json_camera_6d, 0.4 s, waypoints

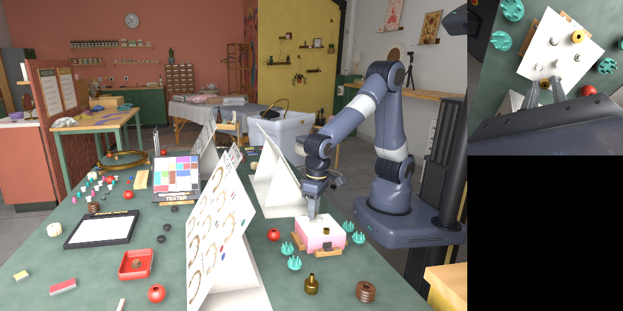R 257 184 931, 2 95 32, -56 27 -78, 26. Base. Camera 547, -3 -95 -31
{"arm": {"position": [0.257, 0.184, 0.931], "rotation": [0.830, 0.162, -0.534, -0.558, 0.275, -0.783], "gripper": 0.026}, "base": [0.000, 0.000, 0.000]}

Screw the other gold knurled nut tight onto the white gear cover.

{"arm": {"position": [0.257, 0.183, 0.931], "rotation": [0.964, -0.100, 0.248, 0.266, 0.299, -0.916], "gripper": 0.026}, "base": [0.000, 0.000, 0.000]}
